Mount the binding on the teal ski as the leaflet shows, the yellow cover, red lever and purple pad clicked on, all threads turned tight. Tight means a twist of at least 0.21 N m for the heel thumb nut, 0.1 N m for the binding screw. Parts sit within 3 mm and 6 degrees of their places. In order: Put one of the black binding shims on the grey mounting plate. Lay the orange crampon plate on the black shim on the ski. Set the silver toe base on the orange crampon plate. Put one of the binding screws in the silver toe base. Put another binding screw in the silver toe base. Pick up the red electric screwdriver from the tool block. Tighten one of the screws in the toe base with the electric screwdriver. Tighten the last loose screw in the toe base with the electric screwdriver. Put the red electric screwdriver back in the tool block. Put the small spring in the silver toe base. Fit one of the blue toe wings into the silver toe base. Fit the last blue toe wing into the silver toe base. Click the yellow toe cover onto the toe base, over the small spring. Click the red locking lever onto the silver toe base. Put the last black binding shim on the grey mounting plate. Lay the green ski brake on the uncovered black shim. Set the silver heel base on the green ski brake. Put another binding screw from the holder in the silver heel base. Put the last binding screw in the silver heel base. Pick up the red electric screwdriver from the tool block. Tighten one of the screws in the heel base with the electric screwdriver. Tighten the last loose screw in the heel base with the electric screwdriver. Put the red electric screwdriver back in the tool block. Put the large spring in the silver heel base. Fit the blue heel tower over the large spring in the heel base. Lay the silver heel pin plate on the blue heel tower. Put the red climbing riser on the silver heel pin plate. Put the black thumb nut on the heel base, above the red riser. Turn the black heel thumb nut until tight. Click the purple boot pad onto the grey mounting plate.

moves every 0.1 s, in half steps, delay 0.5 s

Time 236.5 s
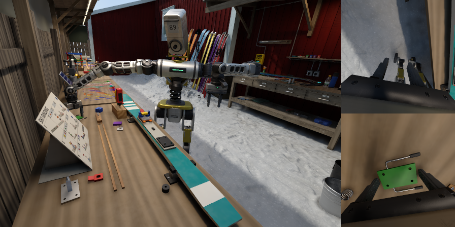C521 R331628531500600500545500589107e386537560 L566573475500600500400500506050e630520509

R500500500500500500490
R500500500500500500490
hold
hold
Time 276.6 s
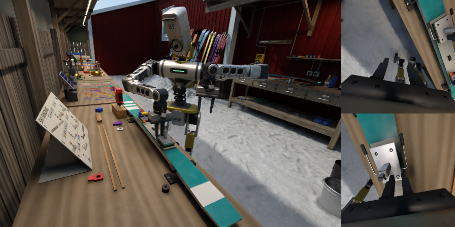C521 R490605439501600500411501455019e442549494 L549573451500600500405500531050e619520468

R402482585502536500503
R399488590500540500500
R399494592502540500500
R399496590502542500500
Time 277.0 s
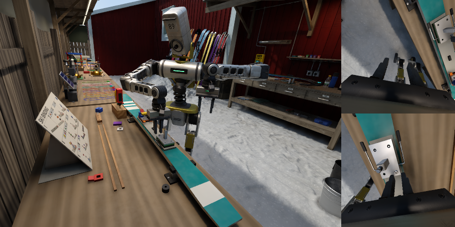C521 R487601442500600500409500459019e437548495 L549573451500600500405500531050e619520468

R399498590502544500500
R399500590502544500500
R397502590502544500500
R398502588502546500500
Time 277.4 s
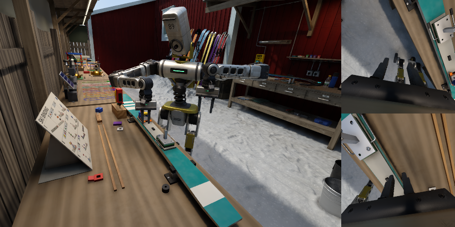C521 R467596459501600499401500483022e416547510 L549573451500600500405500531050e619520468

R398504588502546502500
R400506587502546502500
R399508590500546500500
R398508588500546500500
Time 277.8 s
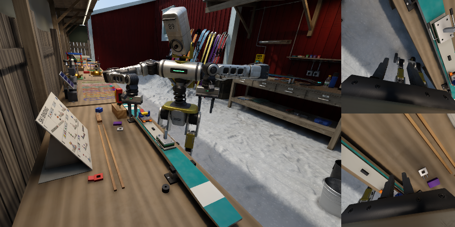C521 R446595478501600499401501515022e400546534 L549573451500600500405500531050e619520468

R398508588500544500500
R398510588502544500500
R398514588502542502500
R400516587500542502500e533462568
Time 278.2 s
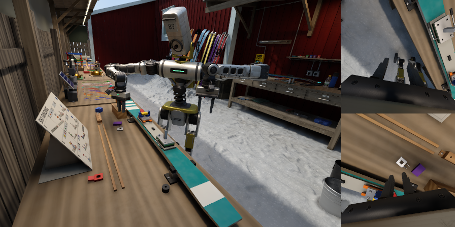C521 R424596497500600500412500547022e394539563 L549573451500600500405500531050e619520468

R400518587500540500500e529474553
R398522588500538500500e523480537
R406526581500534500500e515484522
R418530571500530502500e507496511
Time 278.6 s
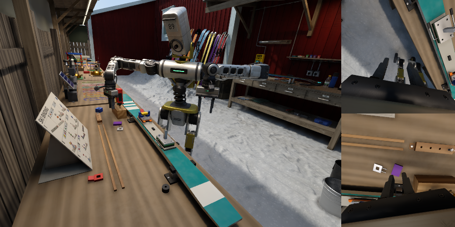C521 R403598517501600500432501574022e398527587 L549573451500600500405500531050e619520468

R438528554502522502500
R460524535500514500500
R480516517500508500500
R493506505
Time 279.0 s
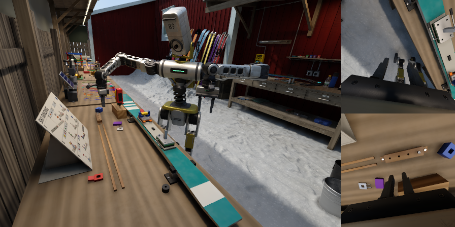C521 R381602535501600500457501590022e404521599 L549573451500600500405500531050e619520468

hold
hold
hold
hold
